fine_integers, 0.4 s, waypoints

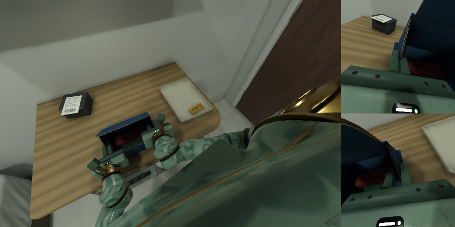R 401 -154 899, 85 -15 -50, -19 -98 -2, 14. L 433 35 890, 96 -14 -23, -14 -99 2, 2. Base. Camera 111 -43 1403, 46 -35 -82, -60 -80 0
40094,-15430,89876,26489,-2663,15236,1421,43284,3454,89044,23853,-1479,18782,229,0,0,0

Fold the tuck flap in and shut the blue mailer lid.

38497,-15257,90254,26583,-1942,14565,1421,43300,3497,89081,23802,-1447,18874,237,4,-4,-1
